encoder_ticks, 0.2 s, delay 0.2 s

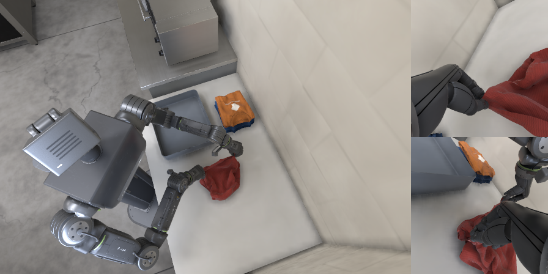R joints 34 11 -85 107 17 -61 28, 300 153 87, 3 5 -100, 43 90 6, 0, tips 13 36 105, 19 41 105, 5 42 105, -10 38 103, -23 40 92. L joints -9 23 4 114 16 -67 12, 447 310 86, 2 0 -100, -100 -10 -2, 0, tips 11 -30 105, 16 -42 105, 3 -41 105, -11 -38 103, -23 -40 92. Torso joints 837. Base. Camera 490 -78 1208, -18 35 -92, 93 35 -5
2431,2175,1082,3266,2238,1351,2364,0,13,36,105,19,41,105,5,42,105,-10,38,103,-23,40,92,1950,2308,2089,3342,2235,1283,2187,0,11,-30,105,16,-42,105,3,-41,105,-11,-38,103,-23,-40,92,837,0,0,2048

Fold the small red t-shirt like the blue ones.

2442,2188,1090,3290,2253,1338,2362,0,16,61,93,16,26,98,4,35,102,-10,38,103,-23,40,92,1967,2311,2080,3351,2240,1262,2186,0,15,-55,94,16,-28,99,4,-36,102,-11,-39,102,-23,-40,92,837,0,0,2048
